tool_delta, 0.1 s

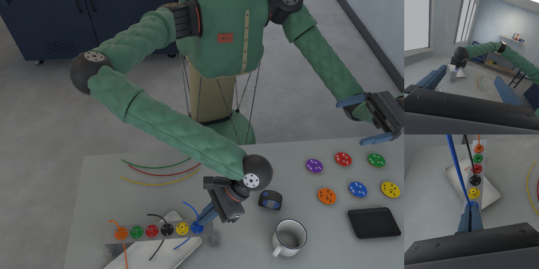R 3 797 338, -59 77 -23, -37 0 93, 3. L 381 587 507, -97 7 -24, -24 -8 97, 110. Camera 942, 0 78 62, 100 0 0

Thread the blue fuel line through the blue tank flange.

R498500501500499500519 L500500500
